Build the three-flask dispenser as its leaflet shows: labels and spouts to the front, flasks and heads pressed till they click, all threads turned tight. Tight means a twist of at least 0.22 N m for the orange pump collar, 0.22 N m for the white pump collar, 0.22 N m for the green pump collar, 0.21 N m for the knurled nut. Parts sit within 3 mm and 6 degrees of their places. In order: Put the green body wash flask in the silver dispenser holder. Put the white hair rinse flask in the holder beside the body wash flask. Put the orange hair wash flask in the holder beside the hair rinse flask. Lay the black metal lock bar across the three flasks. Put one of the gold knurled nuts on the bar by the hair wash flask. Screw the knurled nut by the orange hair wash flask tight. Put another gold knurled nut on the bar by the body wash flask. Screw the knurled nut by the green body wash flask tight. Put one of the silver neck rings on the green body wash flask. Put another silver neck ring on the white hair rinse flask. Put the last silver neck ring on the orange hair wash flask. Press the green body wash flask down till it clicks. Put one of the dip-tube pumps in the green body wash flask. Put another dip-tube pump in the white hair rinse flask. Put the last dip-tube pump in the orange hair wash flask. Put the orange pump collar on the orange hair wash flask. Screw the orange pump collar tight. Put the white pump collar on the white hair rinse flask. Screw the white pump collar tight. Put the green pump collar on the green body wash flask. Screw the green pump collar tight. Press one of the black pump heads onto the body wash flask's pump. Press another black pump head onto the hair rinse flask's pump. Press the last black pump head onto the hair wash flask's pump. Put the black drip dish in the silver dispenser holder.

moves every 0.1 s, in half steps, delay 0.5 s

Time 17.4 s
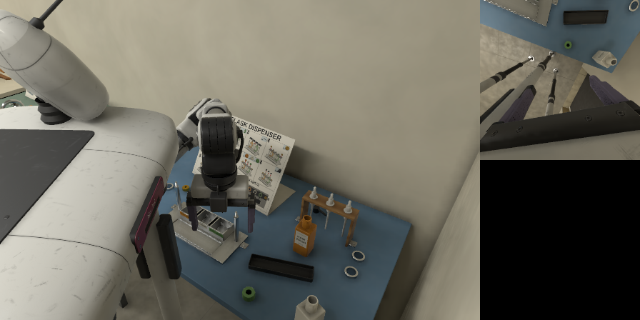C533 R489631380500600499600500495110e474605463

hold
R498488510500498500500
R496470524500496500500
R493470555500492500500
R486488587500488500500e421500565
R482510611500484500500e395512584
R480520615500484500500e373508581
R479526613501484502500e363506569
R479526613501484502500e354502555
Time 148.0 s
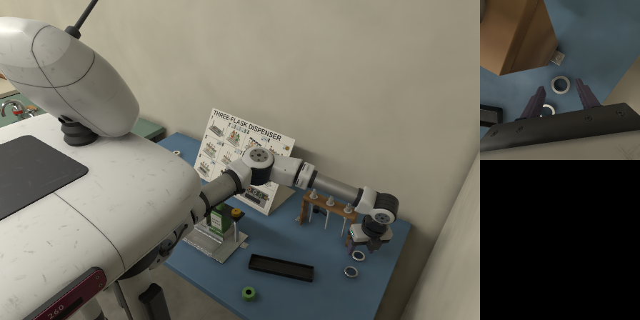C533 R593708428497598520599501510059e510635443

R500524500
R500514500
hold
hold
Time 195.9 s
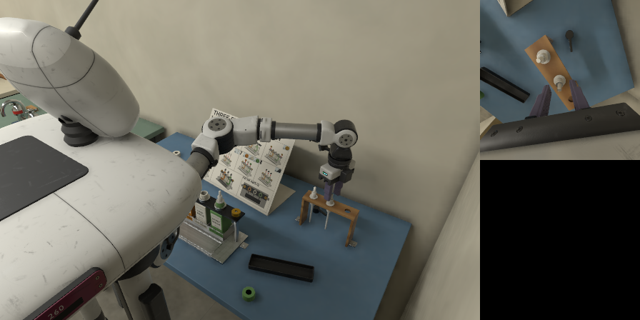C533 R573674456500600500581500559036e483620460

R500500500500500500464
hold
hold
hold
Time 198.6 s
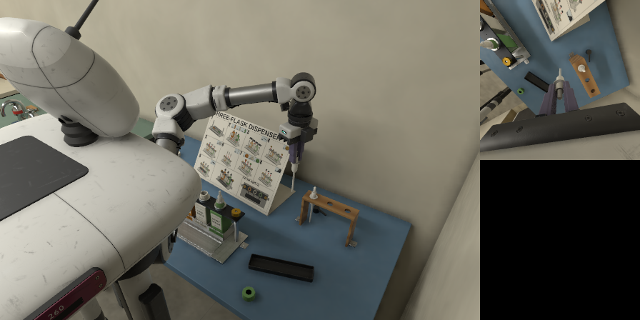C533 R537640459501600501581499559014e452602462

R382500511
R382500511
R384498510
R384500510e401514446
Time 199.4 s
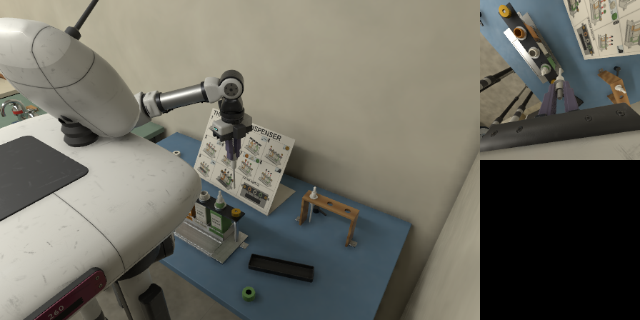C533 R493639463501600501581499559014e407607456

hold
hold
hold
R499518498e492490488
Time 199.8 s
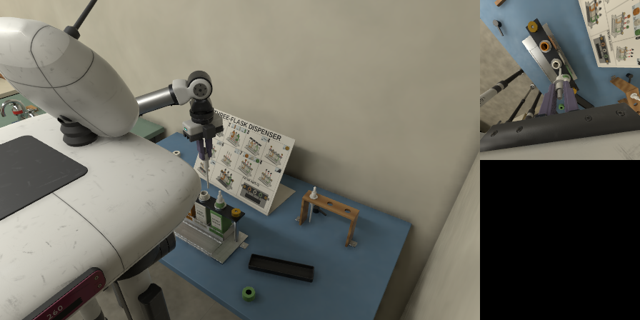C533 R471640464501600501581499559014e388610444

R497538499e487486480
R497554499e486498484
R500560500
R500562500
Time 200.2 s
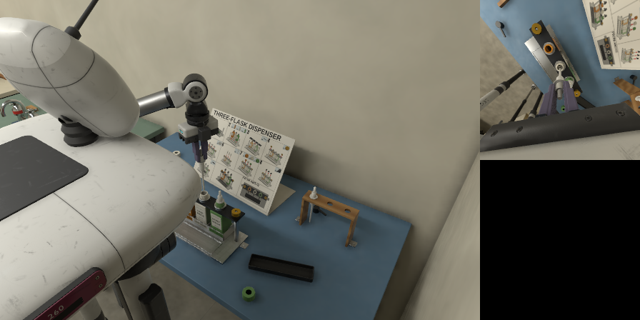C533 R467642465500600500581500559014e385612443

R500560500
R499554498
R502546499
R500526500
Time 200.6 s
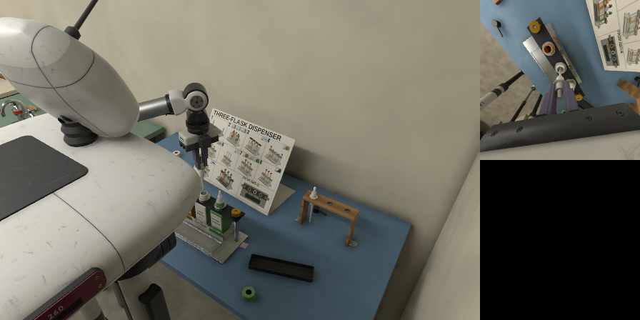C533 R467650464500600500581500559014e383611440

hold
R500500500
hold
R500502500
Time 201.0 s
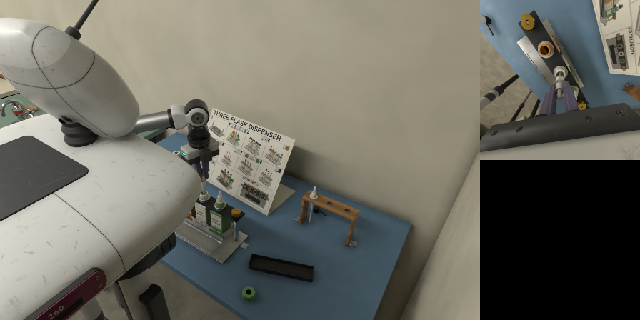C533 R467662464500600500581500559014e382617441

R500510500
R500520500
R500524500
R500524500502500499500
R500524500
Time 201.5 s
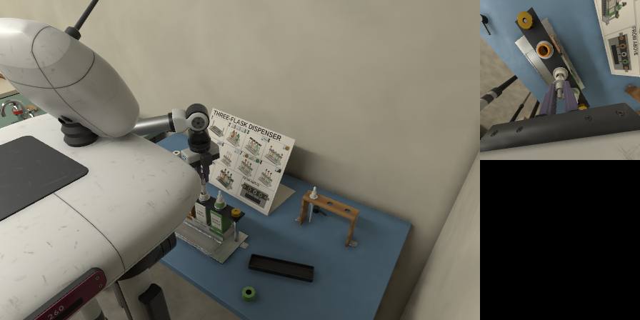C533 R467664464500600500581500559014e381618441

R500526500
R500526500
R500524500
R500514500
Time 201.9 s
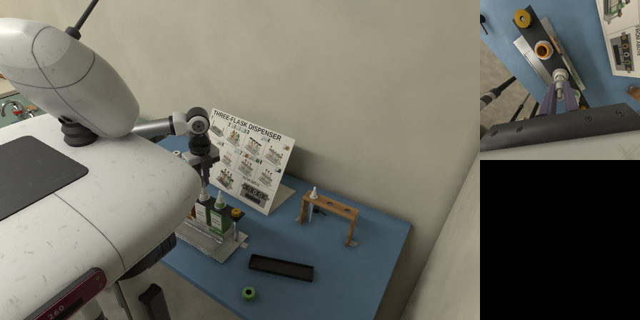C533 R467668464500600500581500559014e381620442

hold
hold
R500500500500500500518
hold
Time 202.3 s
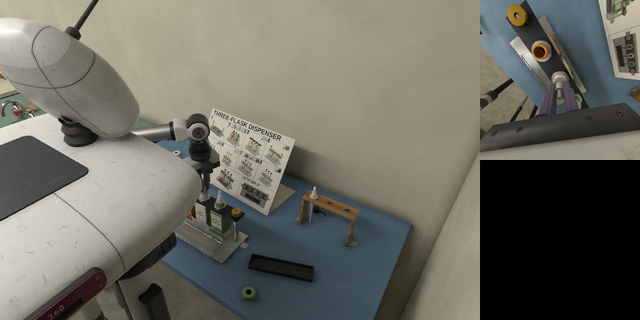C533 R467673465500600501581499559014e380622442

hold
hold
hold
hold
R500474500
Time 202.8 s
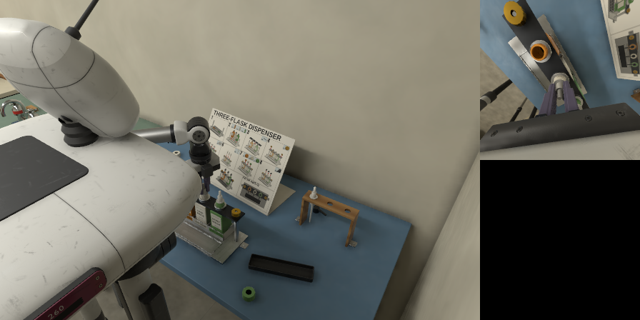C533 R467675465500600501581499559014e380623442

R503444501
R513422501
R535420500
R568444500
R599474501498500501504e588456555
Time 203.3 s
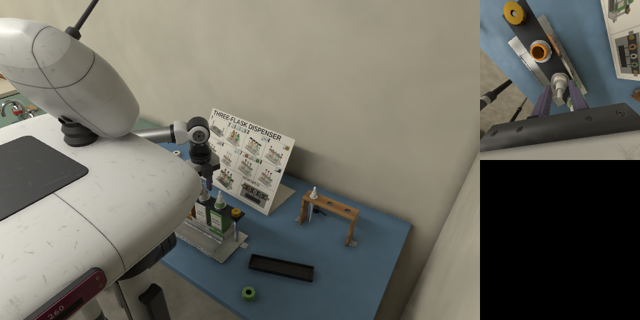C533 R467675465500600501581499559032e380623442

R616500500
R621508501
R618512499
R618512499e613516557
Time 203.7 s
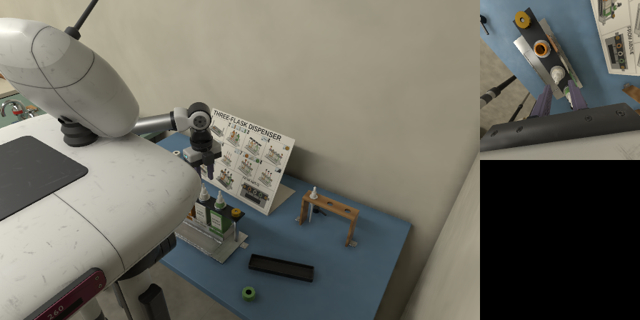C533 R470661465500600501581499559032e384616443

R618512500e615526551
R621514501e618518539
R619512501502500499500e616506524
R618512500e617504516
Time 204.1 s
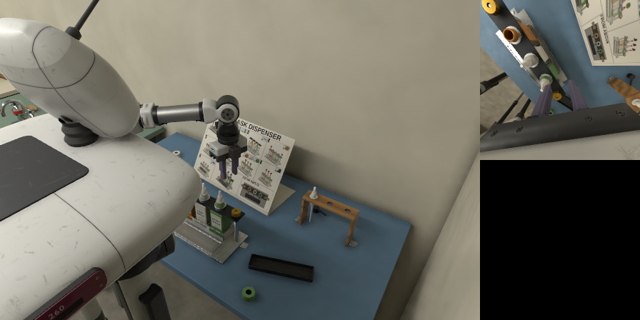C533 R492658465500600500581500559032e403609455

R619512501
R621512501
R619514501
R615516501
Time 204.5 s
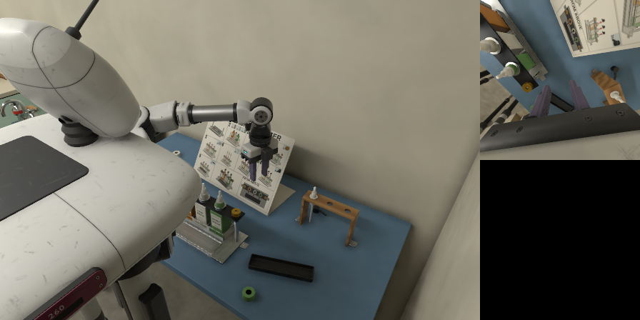C533 R516661465500600499581501559036e427612465

R590524501
R560530502
R529522502
hold
